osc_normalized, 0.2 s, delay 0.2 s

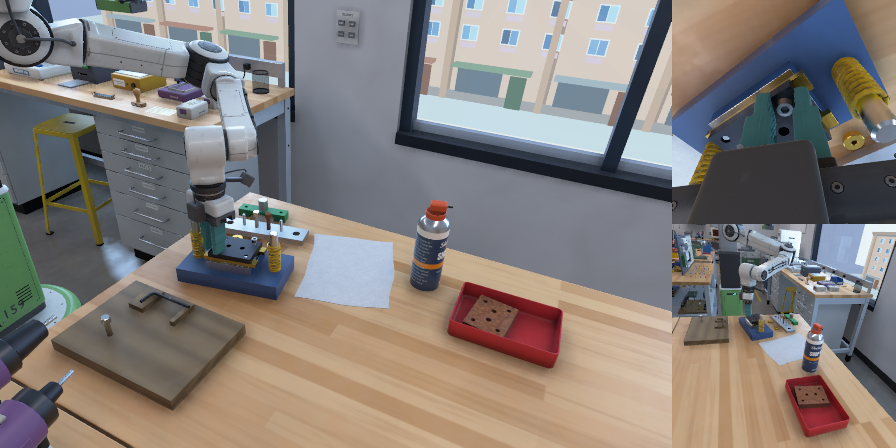R 735 15 90, 0 0 -100, -96 29 0, 19. Base. Camera 1281 -687 667, -31 80 -51, 92 38 4

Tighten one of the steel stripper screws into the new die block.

[0.000, 0.005, -0.002, -0.003, -0.004, 0.668, 0.61, 0.000, 0.000, 0.000]
